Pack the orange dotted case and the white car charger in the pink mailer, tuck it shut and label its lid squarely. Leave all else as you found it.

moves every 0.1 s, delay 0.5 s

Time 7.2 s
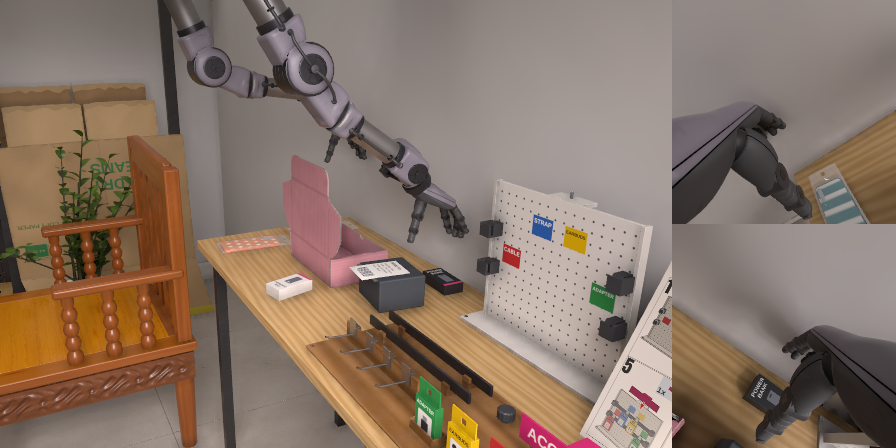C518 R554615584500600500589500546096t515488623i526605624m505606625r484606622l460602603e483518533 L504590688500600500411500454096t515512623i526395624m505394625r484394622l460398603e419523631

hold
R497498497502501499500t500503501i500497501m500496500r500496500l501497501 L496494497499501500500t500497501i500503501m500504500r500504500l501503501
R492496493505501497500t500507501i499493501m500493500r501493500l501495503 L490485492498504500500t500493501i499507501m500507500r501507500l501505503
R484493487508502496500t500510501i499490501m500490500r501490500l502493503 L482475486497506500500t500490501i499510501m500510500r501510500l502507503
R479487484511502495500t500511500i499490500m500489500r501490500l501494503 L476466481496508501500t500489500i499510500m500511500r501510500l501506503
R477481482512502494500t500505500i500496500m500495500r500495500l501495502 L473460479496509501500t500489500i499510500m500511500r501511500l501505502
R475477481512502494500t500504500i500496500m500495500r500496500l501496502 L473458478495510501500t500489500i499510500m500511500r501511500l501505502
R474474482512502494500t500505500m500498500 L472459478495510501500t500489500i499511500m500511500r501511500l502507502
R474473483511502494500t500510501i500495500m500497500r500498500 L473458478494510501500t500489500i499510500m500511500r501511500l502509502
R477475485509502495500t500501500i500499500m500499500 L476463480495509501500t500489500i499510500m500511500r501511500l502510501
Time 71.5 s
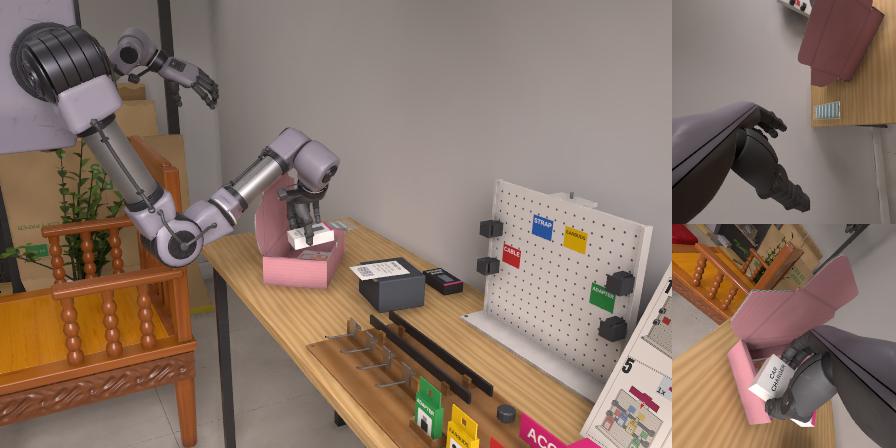C518 R479612578509599511454494589046t516514625i523576626m505575625r487575622l467570609e423591515 L398550680520579557404504529092t515507624i525400625m505400625r484399622l462404606e308565645

Ri501490499r499498500
Ri501490499r499498499
Ri501490499r499497499
Ri501490498r499498500
Ri501490498r499498500
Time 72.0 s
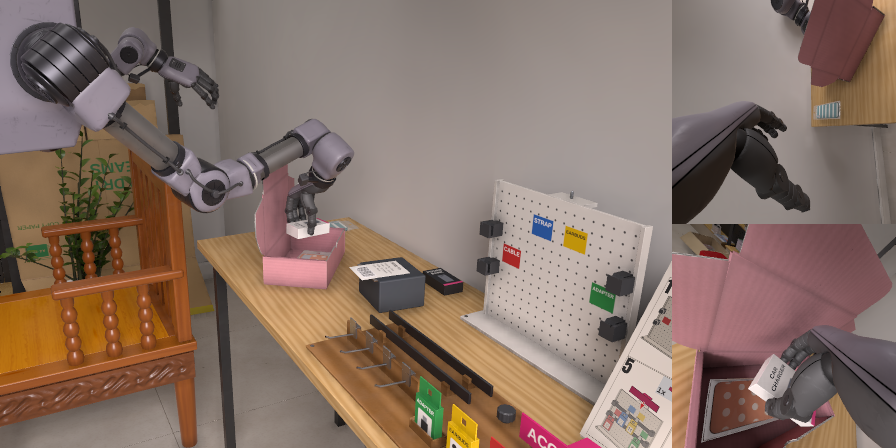C518 R477616603500600500435500576046t516514625i523575625m505575625r487575622l467570609e431572540 L398550680520579557404504529092t515507624i525400625m505400625r484399622l462404606e307564645

R501509500i501490498r499498500
R502520500i501490498r499498500
R501530500i501490499r499498500
R500532500i501490499r499498500
R500531500i501490499r499497499
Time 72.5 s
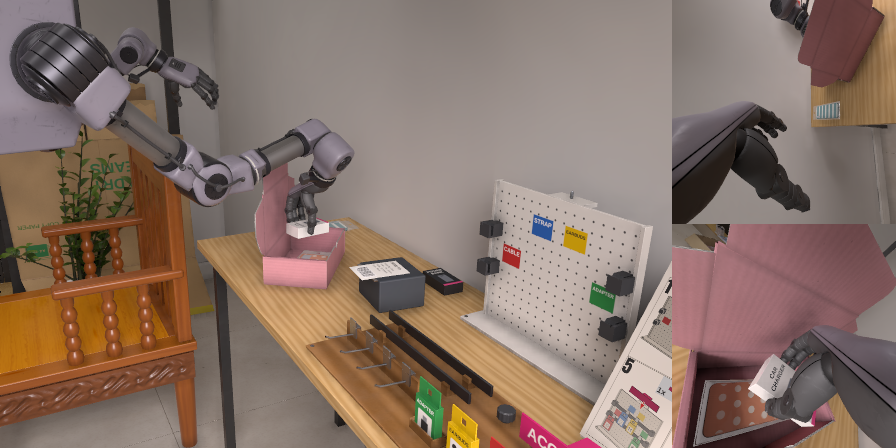C518 R477616604500600500434500575046t516514625i523576626m505575625r487575622l467570609e431571541 L398550679520580557404504529092t515507624i525400625m505400625r484399622l462404606e307564645

R500525500i500490498r499497499
R501520501i501490498r499497499
R500516500i501490498r499498500
R500510500i501490498r499498500
Ri501490498r499498500
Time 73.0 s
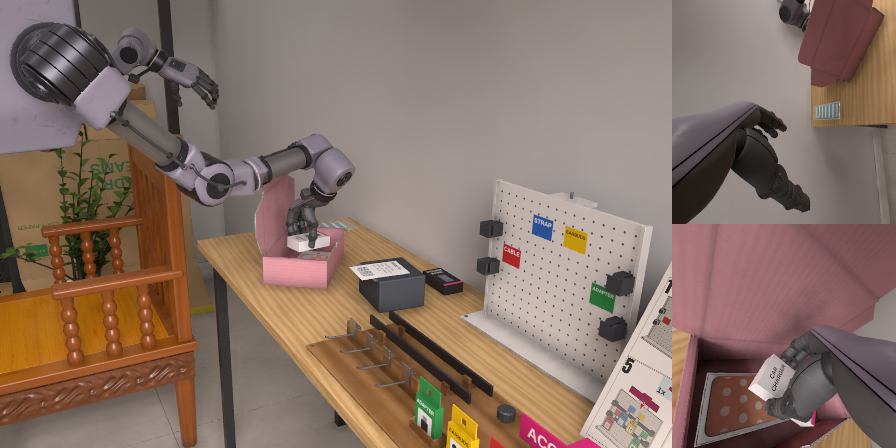C518 R477627604500600500434500575046t516514625i523576626m505575625r487575622l467570609e433571540 L398550679520580557404504529092t515507624i525400625m505400625r484399622l462404606e307564645

Ri501490498r499498500
Ri501490499r499498500
Rt501516498i500491499r499498500 Lt500499500i500501500l500501501
Rt500507499i500496499m500498499r500499500 L506506499498501499500t500495500i500505500m500504500r500504500l501503501
Rt500499500i500500499m500501500r500500499 L516515498495501499500t500494500i499506500r500505500
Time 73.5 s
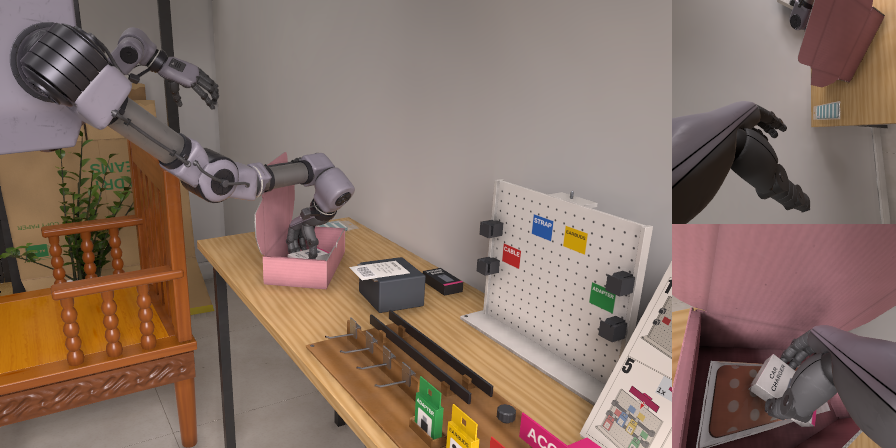C518 R477637604500600500434500575046t516514625i523575625m505575625r487575622l467570609e435569541 L398550679520580557404504529092t515507624i525400625m505400625r484399622l462404606e307564645

Ri500501500r500501500l500501500 L526526496492502498500m500505500
Ri500501500m500501500 L535533494489503497500t500496501m500501500r500503500
Rt501500500i500501500m500501500r500502500l500502500 L537537494488503497500t500499500m500502500l500502501
Rt500499500i500502500m500502500r500502500l499503500 L540539493487503497500t500501500
R500493500t500495500i501506500m500506500r499507500l499506500 L539538493488503497500l500501501
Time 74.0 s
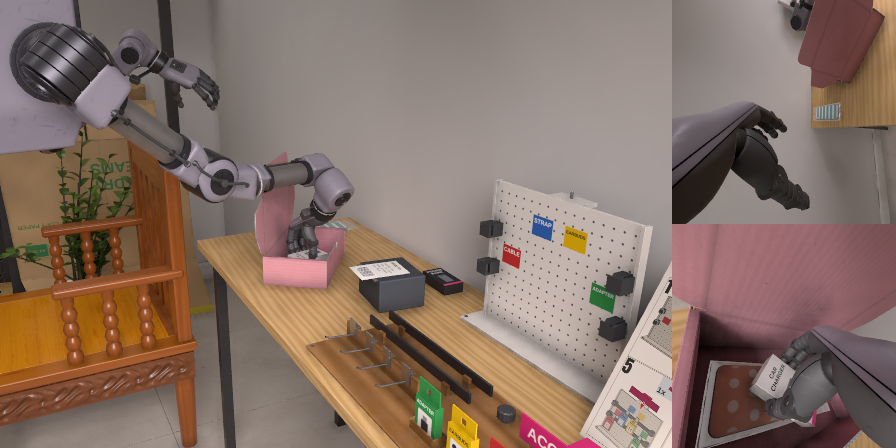C518 R477637604500600500434500575047t516513625i523576625m505575625r487575622l467569609e435569541 L400552679521580555405505530086t515504624i525403625m505402625r485401622l462406607e308565644

R500483500t499494500i501508500m500509500r499510500l498511500 L539539494488503497500t500501500l500499500
R500472500t499496500l497514500 L539539495488503496500
R500464500t500499500l498510500 L539539494488503496500
R501463491502502503500t500501500 L539539494488503496500
R503468479504506506500l500501500 L538537494488503497500
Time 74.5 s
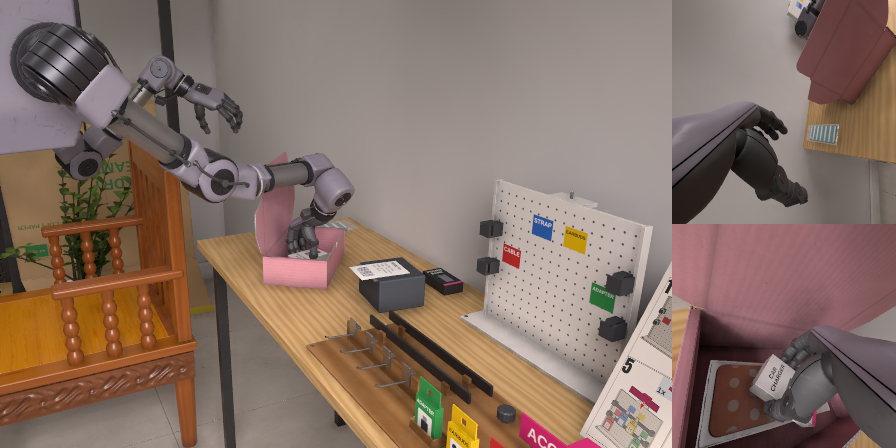C518 R477637604500600500434500575052t516511625i523578625m505578625r487577622l467572609e435569541 L418570676528589537407516532080t515500625i525406625m505405625r485405622l463408608e331580632

R504480477503506506500 L527528495491502498500
R502492487 L512512497
hold
L499499503
R501500500500500500500
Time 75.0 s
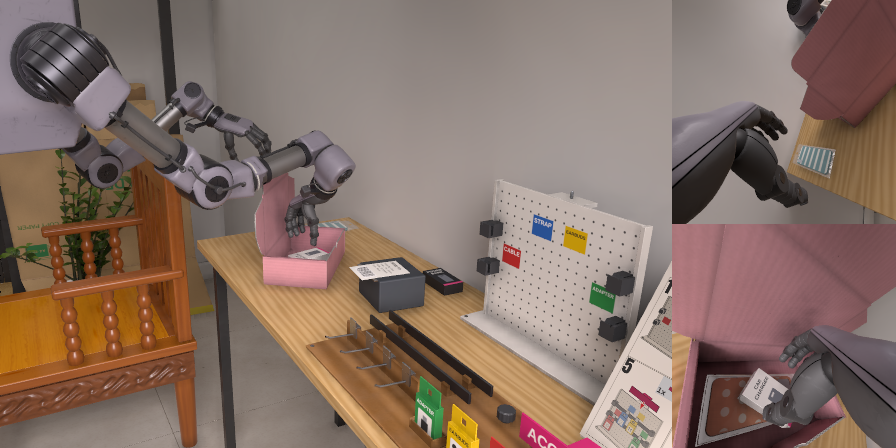C518 R477621602498600502436497576064t515507625i524586625m505586625r486587622l464586609e432572539 L438590672535593515410528533080t515501625i525406625m505405625r485405622l462407608e347584623

R501500499
hold
R500499495501502501500t500502499i500497500m500498500r500498500l500498500 L504504500498500499500
R502497478505507506500t500504499i499495500m500495500r500495500l501495500 L518519497494502498500
R505496461508511510500t500504500i499495500 L532532495490503497500
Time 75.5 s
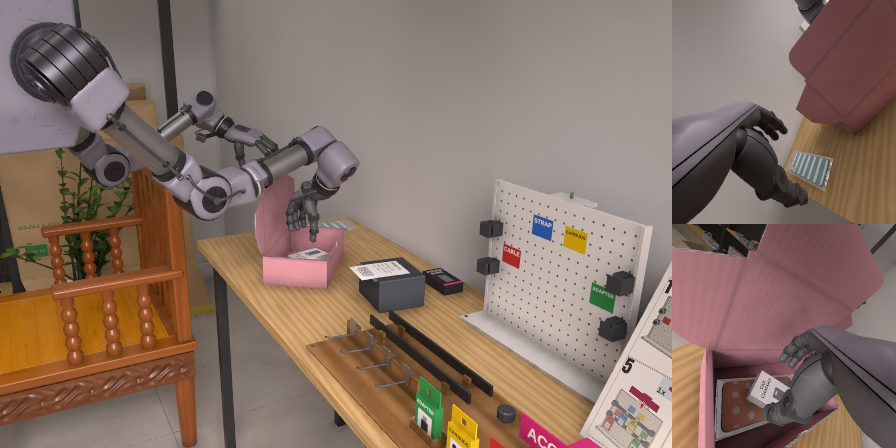C518 R478618598494600504439493579064t515507625i524586625m505586625r486587622l464587609e432576534 L443595671536593510411531532080t515501625i525406625m505405625r485405622l462407608e353583622

R505496453509513511500t500505500i499495500m500495500r500495500l501496500 L539539492488503497500
R503496455509513512500t500505500i500495500m500495500r500495500l501496500 L538537493488503497500
R499496460509513512500t500505500i500495500m500495500r500495500l501495500 L530531496490502497500
R497495463509514512500t500504500i500495500m500495500r500495500l501496500 L522522498493501498500
R494495464510514512500t500504500i500495500m500495500r500495500l501496500 L512513498
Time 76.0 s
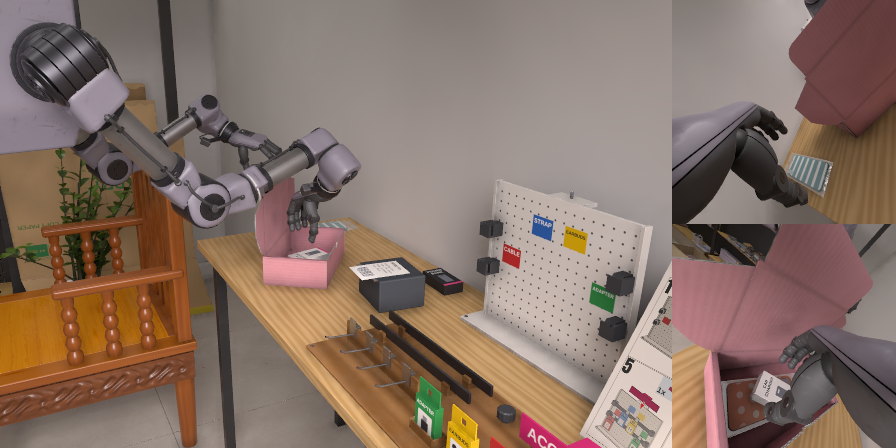C518 R478617592490599509445487582058t515510624i524582625m505583625r486584622l464583610e432579530 L448600671538593504412534532080t515501625i525406625m505405625r485405622l462407608e355582622

R492496467510514513500t500504500i500495500m500496500r500495500l501496500
R488496471510514513500i500495500m500496500r500495500l501496500 L499501500500500500500
R485496476510514513500t499504500i500496500m500496500r500495500l501496500
R482496480510514512500i500496500m500496500r500495500l501496500 L500499501
R480496484510514512500t500504500i500496500m500496500r500495500l501495500
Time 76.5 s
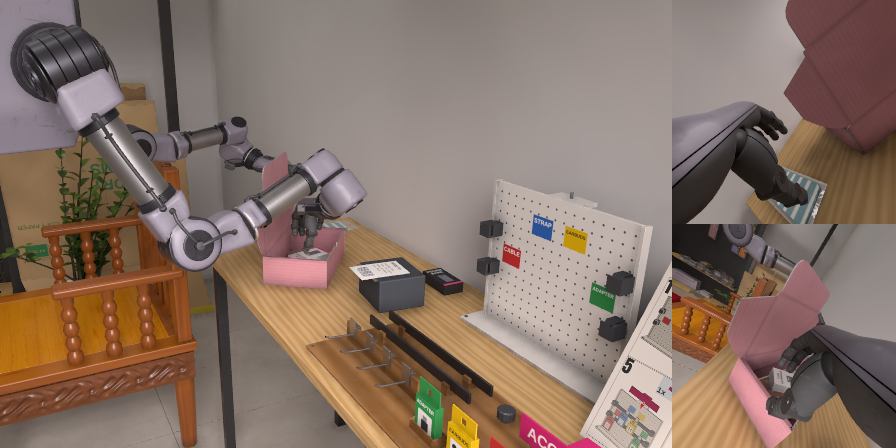C518 R478614572476593528470465589044t516516624i523575625m505576625r487576622l466577609e433590499 L464616667541590486415544528080t515501625i525406625m505406625r485405622l462407608e369571625

R477496487510514512500t500504500i500496500m500496500r500495500l501495500
R475496491510513512500t500504500i500495500m500496500r500495500l501495500
R472497494509513512500t500504500i500495500m500496500r500495500l501495500
R470497497509514512500t500504500i500495500m500496500r500494500l501495500
R467496499510514511500t500504500i500495500m500496500r500494500l501495500
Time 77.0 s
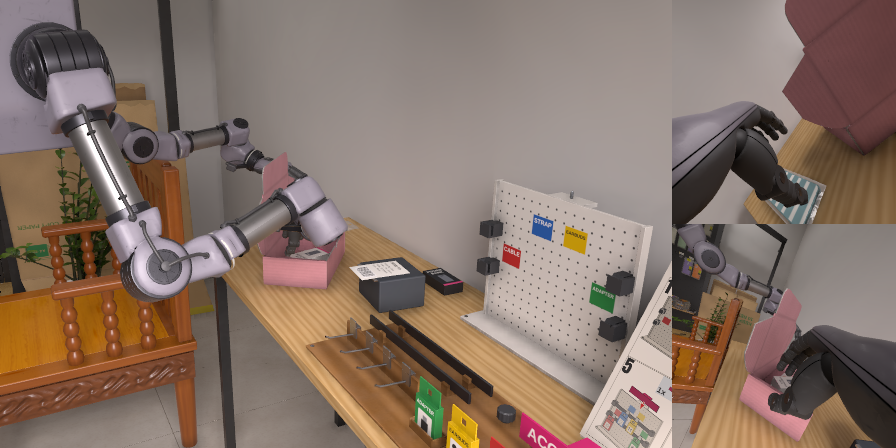C518 R471611560467580550501447585032t515522624i522568625m505569625r487569622l467570609e427590468 L464616667541590486415544528080t515501625i525406625m505406625r485405622l462407608e371569626

R468496501509513511500t500504500i500495500m500496500r501494500l501494500
R472497502508511510500t500504500i500495500m500496500r501494500l501494500
R479498502506508507500t500504500i500495500m500496500r501494500l501494500
R489499501t500505500i500495500m500496500r500495500l501494500
R496499500501501501500t500505500i499495500m500496500
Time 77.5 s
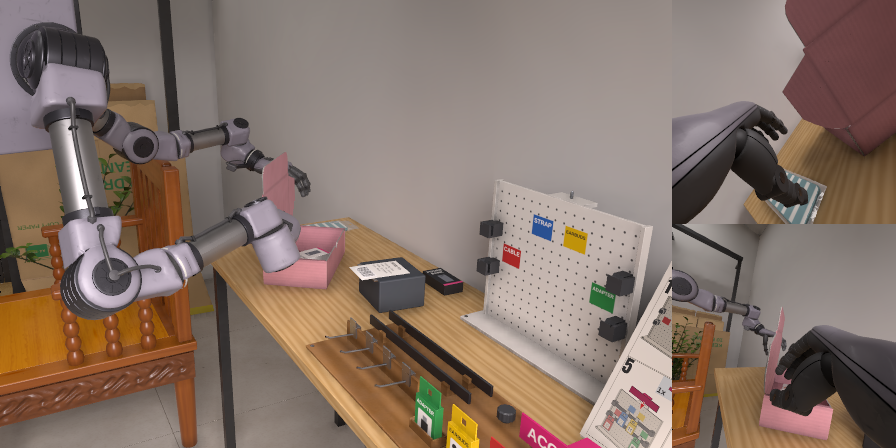C518 R457608557467563570532438571020t515527624i522561625m505563625r488561622l469563609e413587449 L464616667541590486415544528080t515501625i525406625m505406625r485405622l462407608e371569626

Rt500505500m500495500
Rt500505500m500495500
Rt500505500m500495500
Rt500505500i500499500
Rt500505500
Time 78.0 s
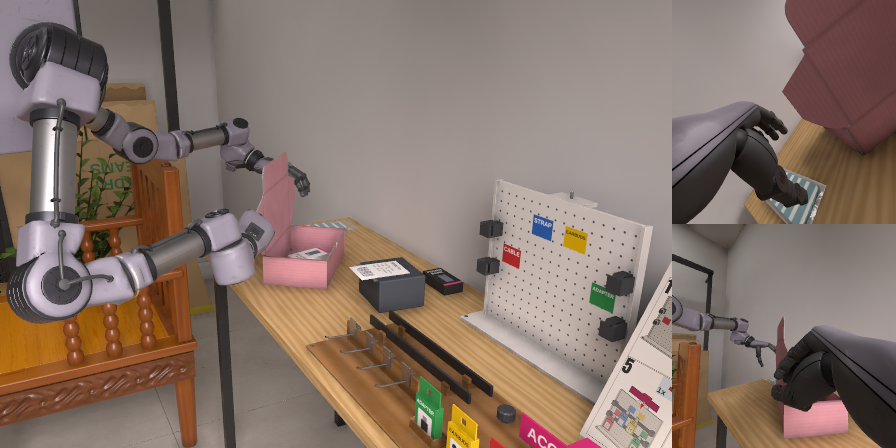C518 R446607558471551581549436559007t515533624i521554626m505557625r489552622l471554610e397588445 L464616667541590486415544528080t515501625i525406625m505406625r485405622l462407608e371569626

Rt501506498i500496498m500499499
R499501500t502516494i499490496m500495498
Rt502515494i499491496m500496498
Rt501507498i500495499m500498500
R500499501t501502499i500497499m500499500
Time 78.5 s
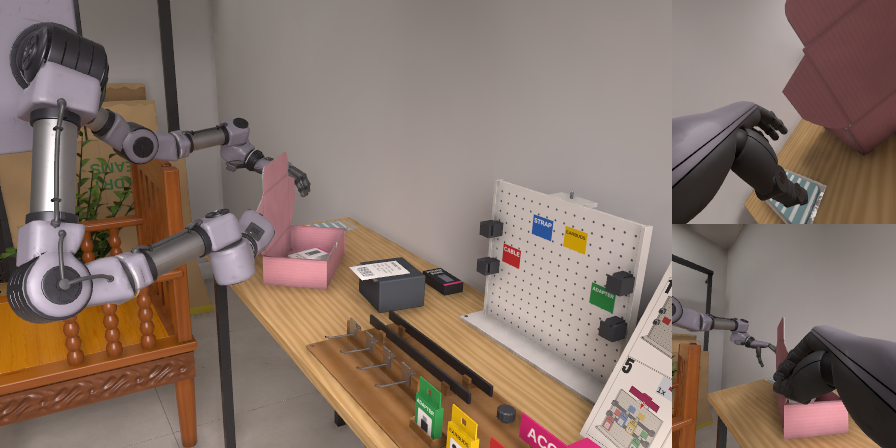C518 R446607558470551581549436559000t515540625i521552626m505551625r489551622l471552610e397588445 L464616667541590486415544528080t515501625i525406625m505406625r485405622l462407608e371569626

R502499506i500497499 L499500495
R504499513t500502499i500498499m500499500 L498500488
R504500515t500503499 L497500485
R503500513i500501500 L497500487
R502500511 L498500489
R502500510 L499500489
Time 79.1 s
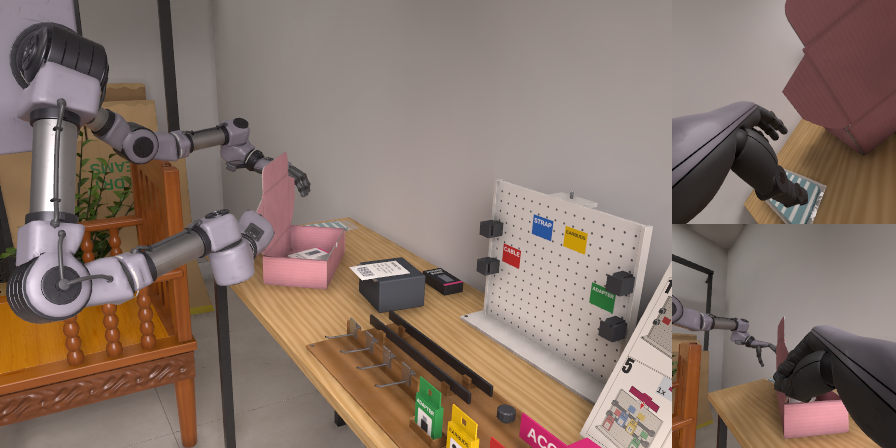C518 R446607558470551581549436559000t515542624i521551626m505550625r489551622l471552610e396588445 L464616667541590486415544528080t515501625i525406625m505406625r485405622l462407608e371569626

R503500508 L500500492
R505500505m500501500 L501500494
R507500503 L502500495
R508501503i500502500 L502501496
R508501504500499500500 L502501496
